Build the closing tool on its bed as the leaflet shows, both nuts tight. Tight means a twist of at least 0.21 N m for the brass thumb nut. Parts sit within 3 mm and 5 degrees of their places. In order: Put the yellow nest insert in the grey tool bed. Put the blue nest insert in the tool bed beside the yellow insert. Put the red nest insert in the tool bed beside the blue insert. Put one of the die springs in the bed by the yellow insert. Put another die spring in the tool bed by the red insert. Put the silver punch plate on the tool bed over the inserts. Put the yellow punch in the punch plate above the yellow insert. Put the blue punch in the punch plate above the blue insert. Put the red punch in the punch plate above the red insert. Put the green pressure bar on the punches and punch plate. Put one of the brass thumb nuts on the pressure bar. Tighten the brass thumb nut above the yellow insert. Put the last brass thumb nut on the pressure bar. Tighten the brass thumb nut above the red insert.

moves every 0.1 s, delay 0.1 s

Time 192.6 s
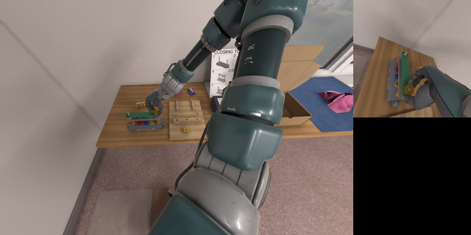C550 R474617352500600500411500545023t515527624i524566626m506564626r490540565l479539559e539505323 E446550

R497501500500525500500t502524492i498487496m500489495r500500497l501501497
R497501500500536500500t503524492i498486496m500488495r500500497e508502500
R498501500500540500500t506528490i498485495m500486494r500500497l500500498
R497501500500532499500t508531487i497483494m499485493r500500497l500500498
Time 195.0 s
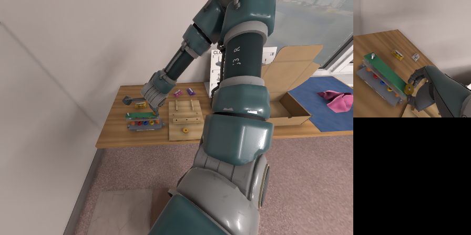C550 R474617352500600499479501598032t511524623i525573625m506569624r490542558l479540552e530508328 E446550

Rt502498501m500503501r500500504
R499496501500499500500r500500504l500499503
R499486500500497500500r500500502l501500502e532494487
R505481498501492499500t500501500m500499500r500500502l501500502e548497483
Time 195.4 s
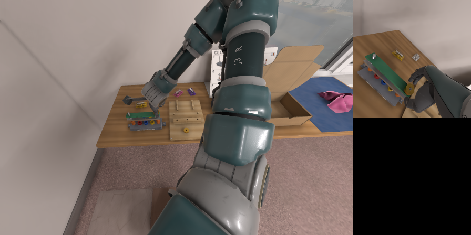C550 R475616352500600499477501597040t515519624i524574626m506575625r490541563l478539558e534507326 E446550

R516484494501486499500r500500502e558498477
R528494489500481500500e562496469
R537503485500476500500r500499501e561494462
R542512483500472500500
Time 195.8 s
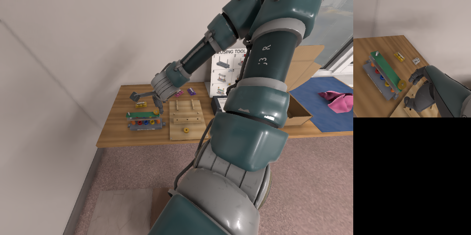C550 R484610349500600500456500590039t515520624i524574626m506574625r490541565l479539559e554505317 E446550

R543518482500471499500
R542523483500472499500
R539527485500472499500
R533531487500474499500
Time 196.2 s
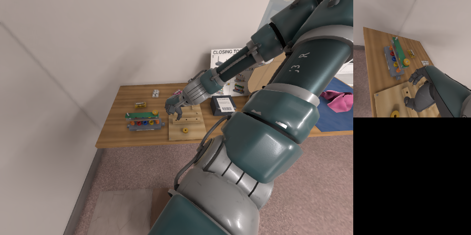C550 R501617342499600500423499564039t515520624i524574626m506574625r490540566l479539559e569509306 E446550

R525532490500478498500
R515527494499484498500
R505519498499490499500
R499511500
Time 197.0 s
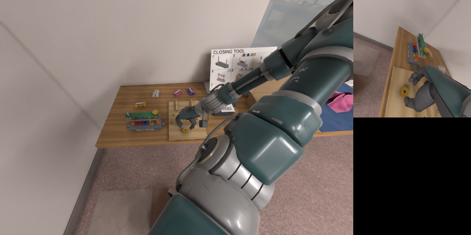C550 R512631338500600500407500536039t515520624i524574626m506574625r490540566l479539559e574516308 E446550

hold
hold
hold
R497509501i500499500m500499500
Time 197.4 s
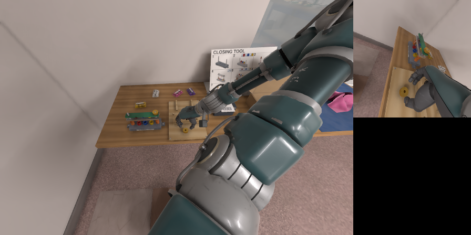C550 R512631338500600500407500537039t515520624i524574626m506574625r490540566l479539559e574516308 E446550

R497517500
R497520501
R498519501
R497515500
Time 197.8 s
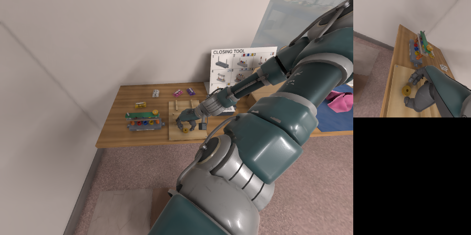C550 R512637338500600500407500537038t515520624i524573626m506573625r490540566l479539559e577524311 E446550

R497510500
R496505501
hold
hold
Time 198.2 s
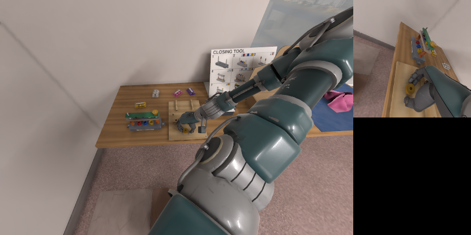C550 R512640338500600500407500537038t515520624i524573626m506573625r490540566l479539559e577527312 E446550

hold
hold
hold
hold
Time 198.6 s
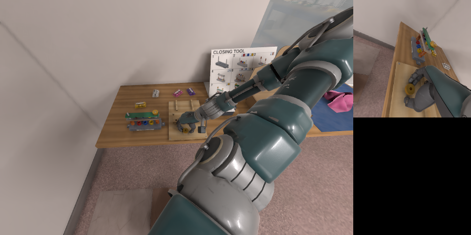C550 R512640338500600500407500537038t515520624i524573626m506573625r490540566l479539559e577527312 E446550

Rt500504500i500494500m500495500
hold
Rt500504500i500494500m500495500
Rt500504500i500494500m500495500
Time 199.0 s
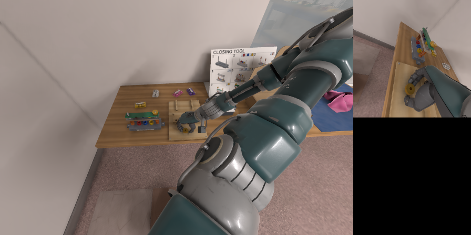C550 R512640338500600500407500537030t515523624i524568626m506569625r490540566l479539559e577527312 E446550

Rt500504500i500494500m500495500
Rt500504500i500494500m500495500
Rt500501500i500498500m500499500
Rt501508498i499496498m500498498r500500499l500500499
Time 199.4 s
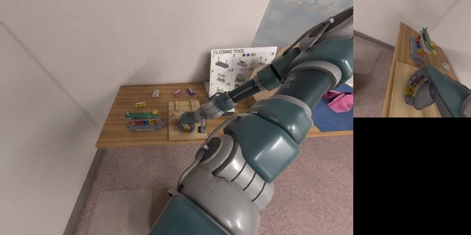C550 R512640338500600500407500537024t515524625i524563626m506564626r490540566l479539559e577527312 E446550

Rt502515496i498494497m500495497r500500497l500500498
Rt502518495i498491497m499493497l501500497
R497494501r500500497
R497483501500499500500m500492498r500500497l501501497
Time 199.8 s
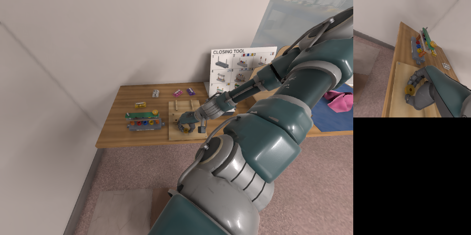C550 R512640338500600500407500537022t515527624i524563625m506564625r490540563l479539557e577526312 E446550

R492470501501496500500i499490497
R484459503501491500500r500500497l500500498
R473457505500488500500l500500498
R462462507500487500500r500501497l500501498
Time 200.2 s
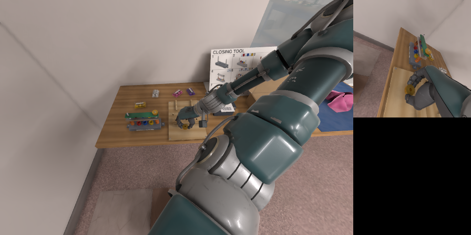C550 R508626339500600501404500528022t515527624i524563626m507564625r490540560l479539554e567510309 E446550

R454469509500486500500
R451475509500486500500
R449480510500487500500r500501498l500501499
R448483510500487500500
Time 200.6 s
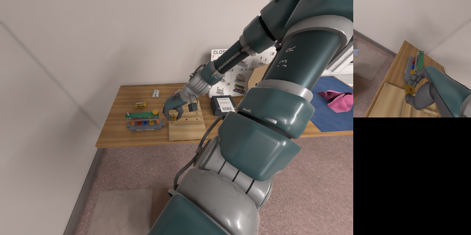C550 R492614341501600500400501509022t515527624i525563626m507564625r490541558l479541552e551501313 E446550

R448486510501487501500e481504515
R447489510501487501500r499501499l500501499e482509517
R447492511500487501500
R446494511500487500500
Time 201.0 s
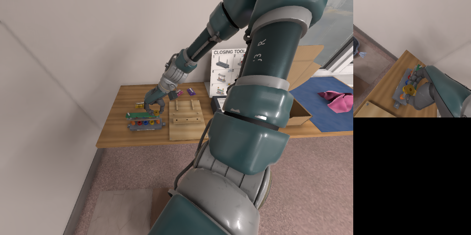C550 R470608345501600500401501489022t515527624i525563626m507564625r490542556l478542551e534501321 E446550

R446496510501487501500e479517520
R446499510501487501500e484522521
R452502510501488501500e489527522
R459505509500490501500e495529522
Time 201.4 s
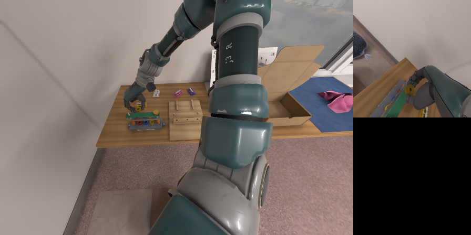C550 R449607349501600500405501470022t515527624i525563626m507564625r489543556l478542551e519507328 E446550

R471506506500493501500e502526518
R484508504500496500500e507519513
R493507501501498500500
R496504500
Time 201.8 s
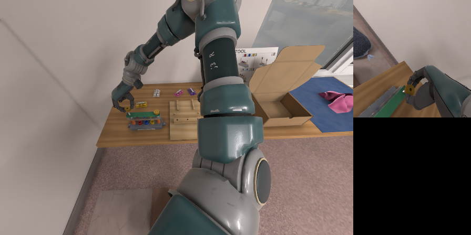C550 R439609351500600500408500461022t515527624i525563626m507564625r489543556l478542551e515513332 E446550

R498503500500500501500
hold
hold
hold
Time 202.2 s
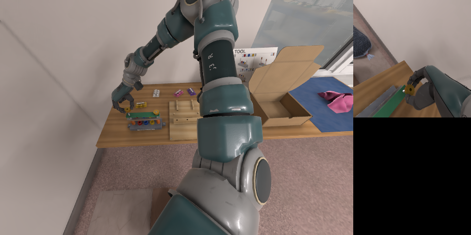C550 R439611351499600501408500460022t515527624i525563626m507564625r489543556l478542551e514515333 E446550

hold
hold
hold
hold
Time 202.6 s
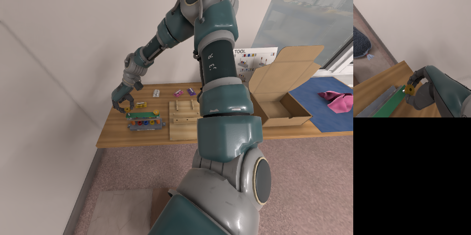C550 R439611351499600501408500460022t515527624i525563626m507564625r489543556l478542551e514515333 E446550

hold
R499501500
hold
hold
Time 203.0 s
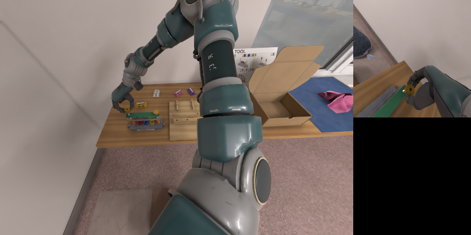C550 R439611351499600501408500460022t515527624i525563626m507564625r489543556l478542551e515515333 E446550

hold
R497505499
R496508498500500501500
R497509499
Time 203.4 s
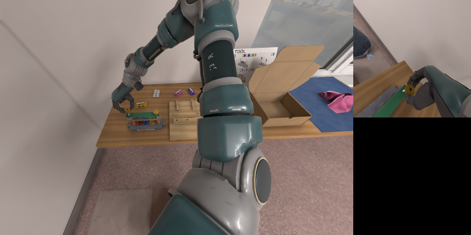C550 R438612350499600501408500460022t515527624i525563626m507564625r489543556l478542551e514516334 E446550

R498507500
hold
R498502500
hold
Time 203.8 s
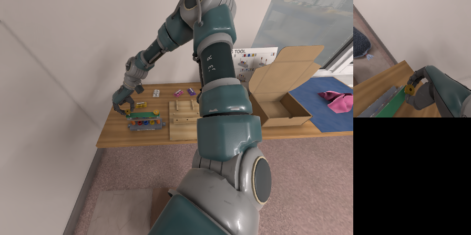C550 R438614350498600501408499460022t515527624i525563626m507564625r489543556l478542551e514517334 E446550

hold
hold
hold
hold
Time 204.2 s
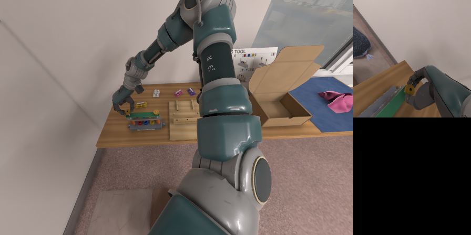C550 R438614350498600501408499460022t515527624i525563626m507564625r489543556l478542551e514517334 E446550

R499504500
R499507500
R498508500
R498506500501502499500
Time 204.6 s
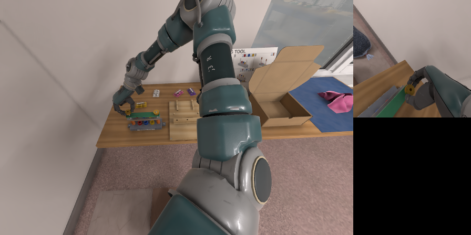C550 R438615350498600501408499460022t515527624i525563626m507564625r489543556l478542551e514518335 E446550

R498504500501516499500
R499502500500531500500
R499502500500539500500
R498502501500538500500t504516496m499491496r500501500
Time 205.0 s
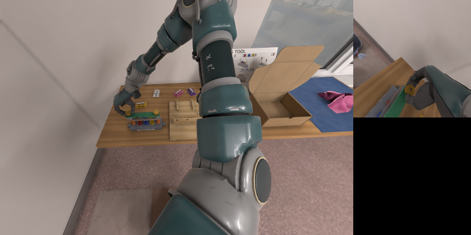C550 R438616350499600501401499489022t514527624i525563625m507565625r489543556l478542551e512511331 E446550

R499502501500529500500
R499502501500519500500
R499501501500513499500
R499501500500512499500
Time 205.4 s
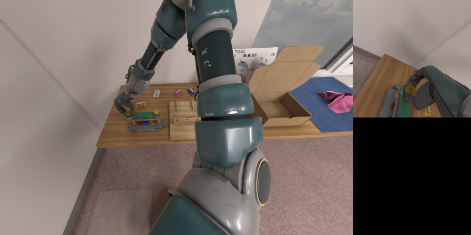C550 R438616350499600501404499526021t515527624i525563625m506564625r490543556l478542551e507506326 E446550

R498501500500512500500e513499501
R498501500501512500500e516501503
R498501499501509499500
hold
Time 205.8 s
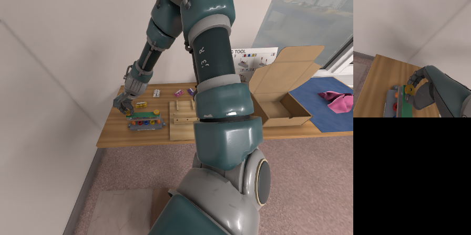C550 R439616351499600501410499543021t516527624i525564626m506564625r490543556l478542551e506505325 E446550

hold
Rt501511497i498492498m500494498
R497502499t500504499i499497499m500498499
Rt500499500i500501500m500501500
Rt500499500i500501500m500501500
Rt500498500i500501500m500501500
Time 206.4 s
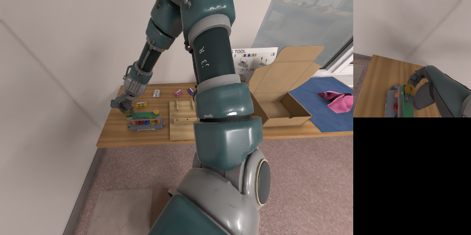C550 R439616351499600500411499546024t516527624i525566626m506566625r490543556l478542551e506505325 E446550

Rt500497500i500501500m500502500
Rt500495500i500505499m500505500r500499501l500499501
Rt499497500i499506499m500505500r500499502l501498504
Rr500498506l500499503
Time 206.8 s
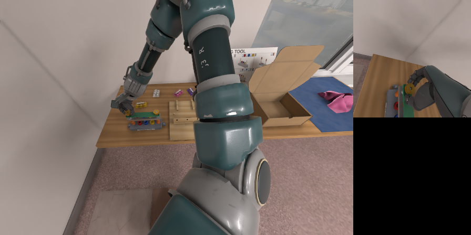C550 R439617351499600500411499546032t516523624i525570626m506570625r490543556l478542551e506505325 E446550

Ri499501500r500499504l501498505
R495499497r501497504l500500503e516500503
R489498485501499498500r500498504l500500503e515500503
R487498474499499498500r500499503l500500502e517501504
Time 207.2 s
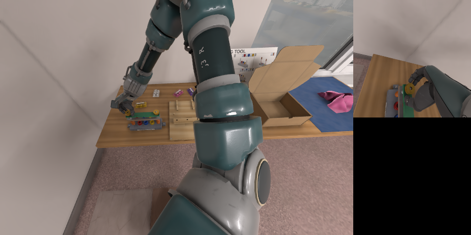C550 R438616350500600501411499545035t515522624i524572625m506572625r490540562l478540556e506505325 E446550

R503500481e533504508
R521501498r500501501e552507512
R527502518500501501500r500501501l501500501e552507510
R521503531r500501502e533503503
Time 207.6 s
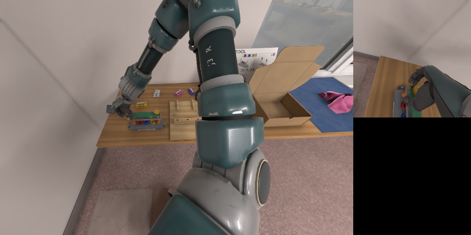C550 R442615344500600499410501543039t515522624i524572625m508579627r490540565l478540558e516507328 E446550

R508505539m497486497e506497498
R495505536i497493499m497481496l500499501e484493494
R481502520i496488499m499494499e478496495
R470501505i499497500m500501501e486502500
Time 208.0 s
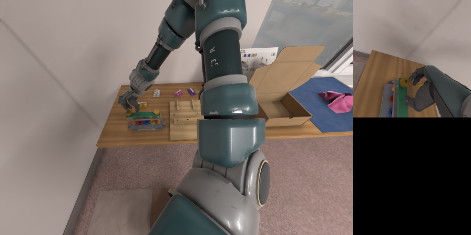C550 R442616357500600500410500544034t515522624i524573625m506569624r490540566l479539559e508506326 E446550

R469503489e509514512
R475503475e531524521
R490502466e544526523
R502501462499500501500t514504502e551527520
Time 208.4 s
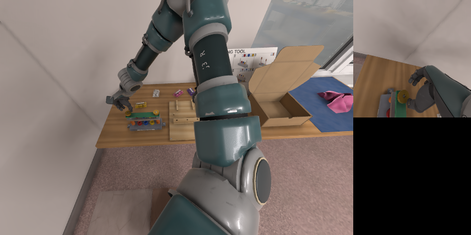C550 R433616352502600501410501545040t499516622i523571625m506571625r490540566l478539560e511514332 E446550

R512500473t518510501e555522514
R524504491t506504500
R527502509t500501500
R525503524t498499500
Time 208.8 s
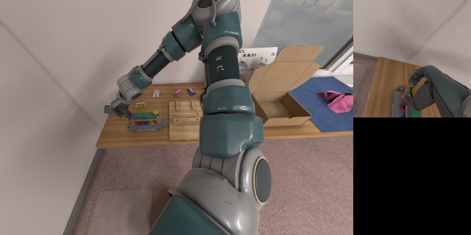C550 R440616344500600500410500544036t518523624i523571625m507576626r490540566l478539560e526520336 E446550

R514505534t498499500m498492498
R500506536i500499500m497483497
R486505526i497490499m499488497
R470501510i499494499m500498500e486502502
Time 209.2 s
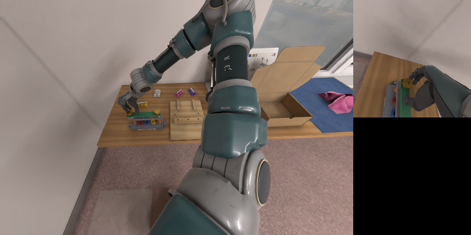C550 R443617356501600499410501544035t515522624i524574626m506571625r490540566l478539560e523517335 E446550

R466501491i500499500m500502501e492507504
R472503475m500503501e500506503
R487502466
R502501463t512505501
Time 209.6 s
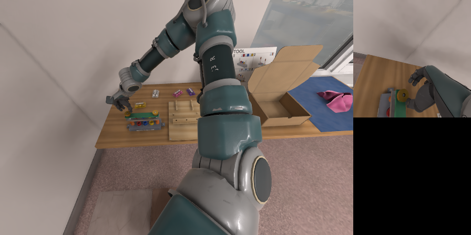C550 R433617352502600500410501544042t501514623i524572626m506571625r490540566l478539560e515519335 E446550

R515499473t517512501
R527502491t506506500
R529503509t500501500
R524503524t497499500
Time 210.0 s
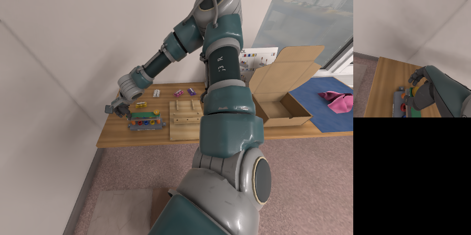C550 R441616344500600500410500544036t518523625i524572626m507576626r490540566l478539560e527521336 E446550

R512505535m498491498
R499506537m497482497
R486506527i496490499m498486497
R470502509i498493499m499498500
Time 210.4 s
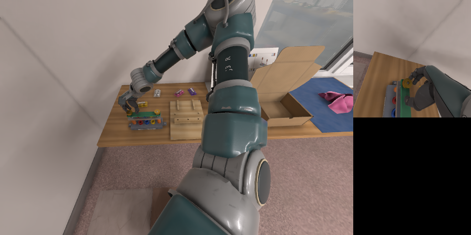C550 R443617356500600499410501544035t515522625i525574626m507571625r490540566l478539560e524518336 E446550

R466501490i499499500m500502501
R471502475m501504501
R487502466i500501500
R502501463t512506501
